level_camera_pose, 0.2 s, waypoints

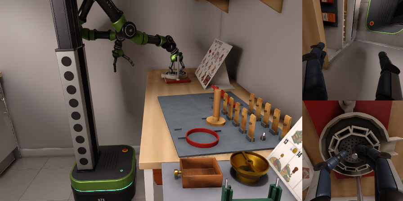R 172 413 1633, -1 100 -2, -100 -1 -2, 25, tips 0 -22 145, 12 19 147, -12 20 147. L -229 379 1740, 30 95 1, -95 30 -1, 126, tips 0 75 145, 12 -74 147, -12 -74 147. Base. Camera 1339, -1 36 93, 100 4 0
R543603658499600498400499498025t500500500i500500500m500500500 L443595685530595501405530499126t500500500i500500500m500500500 B500500500

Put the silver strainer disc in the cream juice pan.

R543602658499600498400499499027m500501499
